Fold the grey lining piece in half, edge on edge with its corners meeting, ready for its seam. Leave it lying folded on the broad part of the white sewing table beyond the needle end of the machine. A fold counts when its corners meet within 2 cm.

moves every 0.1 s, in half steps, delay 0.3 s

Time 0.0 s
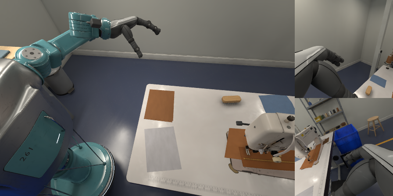C554 R474627222543546578584511447096t515488623i521606624m504606625e378651202 L495575366574559469446525419096t515512623i521394624m504394625e425589421

hold
L502504493503506503500t500494501i500506501m500506500
L504512480508514509500t500489501i500511501m500512500
L508524461515528514500t500489501i500512501m500512500
L513536443523540517500t500488500i500512500m500512500
L514548426527548519500t500488500i500511500m500512500
L517558413527554519500t500488500i500511500m500512500
L517566408526556514500t500487500i500511500m500512500
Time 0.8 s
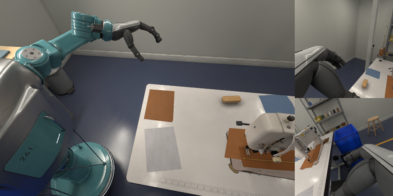C554 R474627222543546578584511447096t515488623i521606624m504606625e378651202 L496581358561570463430527434077t515499624i521408626m504407625e428591419

L517572408523556511500t500489500i500511500m500512500
L517574408524556509500t500490500i500512500m500512500
L517576410522558504500t500491500i500511500m500511500e530528465
L515580412520560501500t500491500i500506500m500505500e523530472
L514584416517560498500t500497500i500504500m500504500
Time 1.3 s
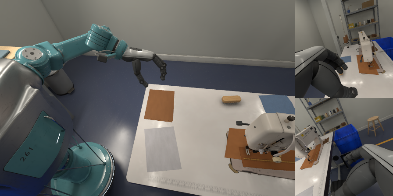C554 R474627222543546578584511447096t515488623i521606624m504606625e378651202 L499599334530586459405526485041t515482624i521426626m504426625e438599411

L513588419516560494500t500496500
L513590421515560492500t500498499i500504499m500502499
L513592424512560489500t500493498i500506498m500503499
L513594427509560486500t500499500i500499500m499500500
L510596433505560485500m500499501
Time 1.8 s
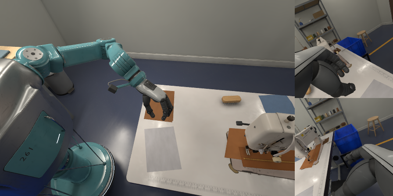C554 R474627222543546578584511447096t515488623i521606624m504606625e378651202 L502622311510592463413526542026t515474624i521434626m504433625e444607401

L509596438504560483500i500497501
L509588447501558480500i500499500
L508578455498556480500
L505566466496552480500
L504554475494544481500
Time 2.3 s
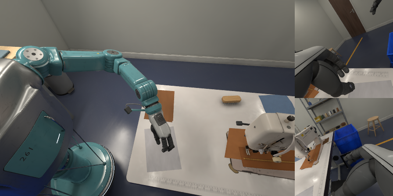C554 R474627222543546578584511447096t515488623i521606624m504606625e378651202 L504647293503594465453532582025t515473624i521433625m504433626e450616387

L503542482495534483500
L501530486497522487500
L501516492498512494500
L500508497
hold
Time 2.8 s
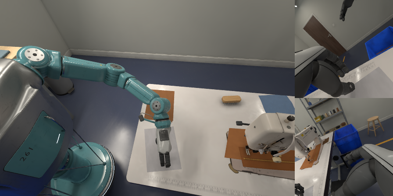C554 R474627222543546578584511447096t515488623i521606624m504606625e378651202 L505661286503591460491540591025t515473624i521433625m504433626e451624374

L501500501501500499500
hold
L502506496508500501500
L505514488524500503500
L507522483535500504500
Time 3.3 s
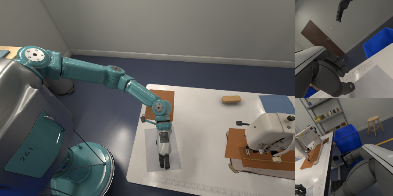C554 R474627222543546578584511447096t515488623i521606624m504606625e378651202 L506662286503591460493540591025t515473624i521433625m504433626e451624372

L504526483537500502500
L502526487537500502500
L502524490534500502500
L502518493525500502500
L500514497514500501500
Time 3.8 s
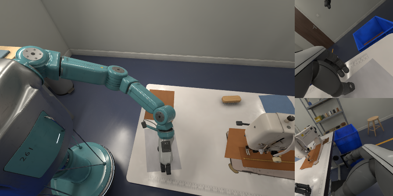C554 R474627222543546578584511447096t515488623i521606624m504606625e378651202 L506668284501599487493513599025t515473624i521433625m504433626e457617363

L499512501506500500500
L499512501
Lt500501500
L499512501500500500500
hold
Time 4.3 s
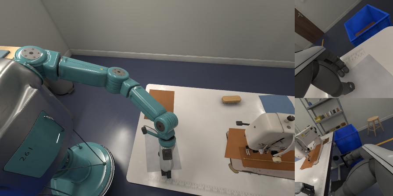C554 R474626222543546578584511447096t515488623i521606624m504606625e378651202 L507670283500600500492500600024t515473624i521433625m504433625e459614358

Lm500501500
L499510501t500496500i500504500m500505500
L499508501
L499506501i500504500m500505500
Lt500496500i500505500m500505500
Lm500505500
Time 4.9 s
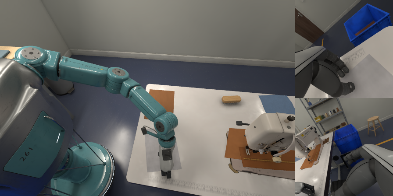C554 R474627222543546578584511447096t515488623i521606624m504606625e378651202 L507670283500600500492500600022t515472624i521435625m504436625e459614358

Lt500497500i500505500m500505500
Lt500497500i500505500
Lt500496500
Lt500496500
Lt500496500
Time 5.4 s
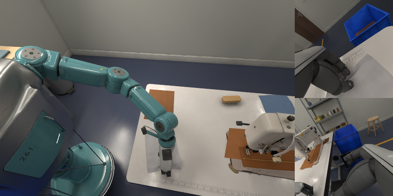C554 R474627222543546578584511447096t515488623i521606624m504606625e378651202 L507670283500600500492500600010t515468624i521441625m504443625e459615358

Lt501494498i500506498m500502499
Lt502485495i499513496m500506498
Lt502481492i499515494m500508497
Lt502486495i499510496m500505498
Lt501488496
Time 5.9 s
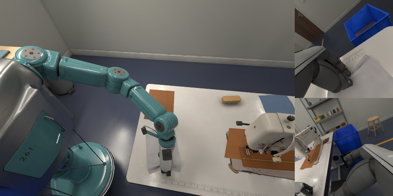C554 R474627222543546578584511447096t515488623i521606624m504606625e378651202 L507670283500600500492500600001t515461623i521445625m504446625e458615358

Lt501491497i499507497m500502499
L500494503494504500500t501493498i499506498
L501480507487512498500t500496499i500504499m500501500e500496518
L499466514479516497500t500497499i500504499
L497458521470514497500t500498499i500503499
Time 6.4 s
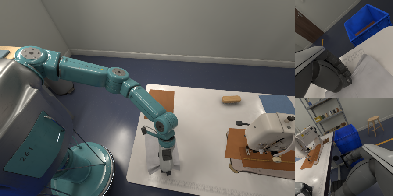C554 R474627222543546578584511447096t515488623i521606624m504606625e378651202 L507670283500600499493501600000t515460623i521447625m504449624e458615358

L497458530465512496500t500499500i500502499
L499458538463510495500t501500500
L496462546463510495500t500500501i500501500m500499501
L495468555463508495500t500501500
L495478558463504495500
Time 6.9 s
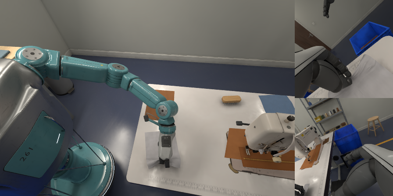C554 R474627222543546578584511447096t515488623i521606624m504606625e378651202 L506659289503596472506528596000t515461624i521448625m504449624e455618370

L495488558465502496500
L497496542475502498500
L499500520487500501500
hold
hold
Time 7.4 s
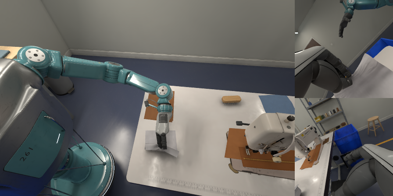C554 R474627222543546578584511447096t515488623i521606624m504606625e378651202 L505653302505583444512555582000t515462624i521448625m504448625e447625381

L501500501501502501500
L500502518502502506500
L499504538505504512500
L500512551509502510500e503482519
L501522550517500504500
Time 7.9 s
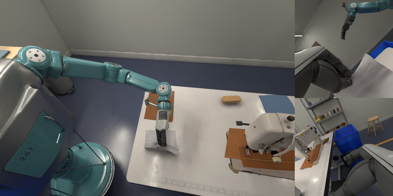C554 R474627222543546578584511447096t515488623i521606624m504606625e378651202 L505653304502582443511556582000t515462624i521448625m504448625e447625381

L500530545521500500500t500500501
L501536537521502500500
L501540528521500500500
L502540520523500499500
L501532513520500498500m500501500
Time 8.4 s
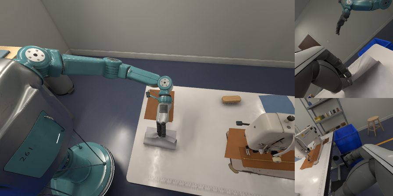C554 R474627222543546578584511447096t515488623i521606624m504606625e378651202 L505660316498590456510544589000t515463624i521448625m504448625e447621386

L501524507513500499500
L500512503507500499500
L500504500
Lt500499499
hold
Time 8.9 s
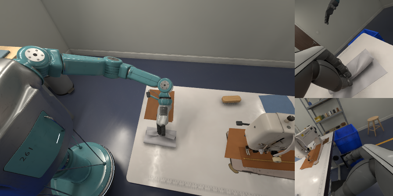C554 R474627222543546578584511447096t515488623i521606624m504606625e378651202 L505668320499595469510531595000t515463625i521448625m504449625e448621386

Lt500499500
hold
hold
L500500500500500506500t500502500i500497501m500497500
L500500500501502510500t500506500i500492501m500491501
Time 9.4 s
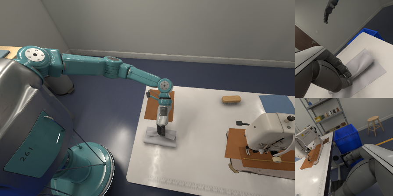C554 R474627222543546578584511447096t515488623i521606624m504606625e378651202 L505668320499595469510531595000t515462624i521448625m504449625e448621386

L502500506501502507500t500509500i500488500m500488500
L503500513m500489500
L504498520
L504498526
L505496533499498501500i500499500
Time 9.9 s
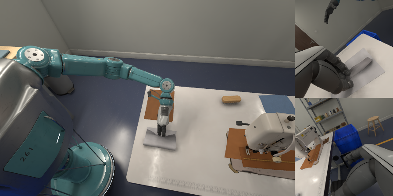C554 R474627222543546578584511447096t515488623i521606624m504606625e378651202 L505668322495595470509531595016t515469625i521438625m504438625e449620384

L505492536494498502500
L502484538490496504500
L499476541484492506500
L494464545474488510500
L493456544468486512500e480500534
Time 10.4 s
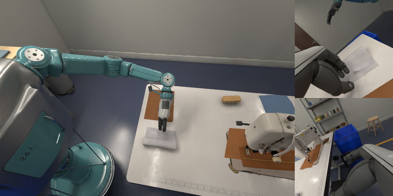C554 R474627222543546578584511447096t515488623i521606624m504606625e378651202 L506665330494594466507535593021t515471625i521435625m504435625e448619387

L492452539469488514500
L492454531471490512500
L493464522478492509500
L495474512487494506500
L497486505
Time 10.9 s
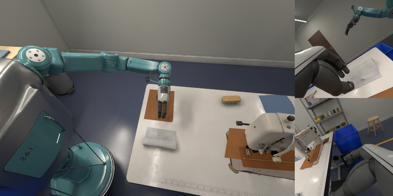C554 R474627222543546578584511447096t515488623i521606624m504606625e378651202 L505653340490581442492558581021t515471625i521435625m504435625e442619395

L500496500499500501500
hold
hold
L499508466
L500514433
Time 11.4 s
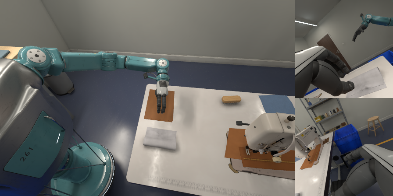C554 R474627222543546578584511447096t515488623i521606624m504606625e378651202 L504650341489577437488562577021t515471625i521435625m504435625e441620397

L501518419
L502518421e512514471
L500518422e512512468
L500516422e512514465
L502516421500500500500e514514461
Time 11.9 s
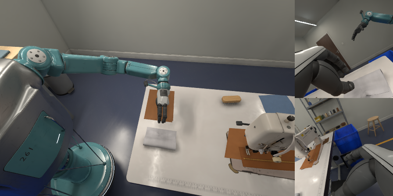C554 R474627222543546578584511447096t515488623i521606624m504606625e378651202 L504653326488577437489562578021t515471625i521435625m504435625e443623391

L500518425
L499524445
L496532469
L497536487
L500532497
